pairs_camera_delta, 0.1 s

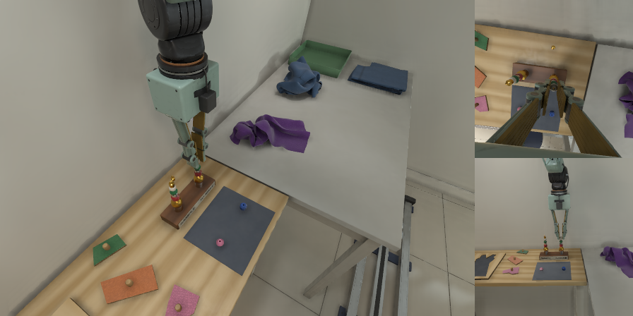R -109 -4 587, -4 68 73, 50 -62 60, 16. Camera 585, 5 -68 -73

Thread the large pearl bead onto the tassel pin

position x=+0 y=+3 z=+4 rotation rx=+0.1 ry=-0.1 rz=+0.1 grip=-16
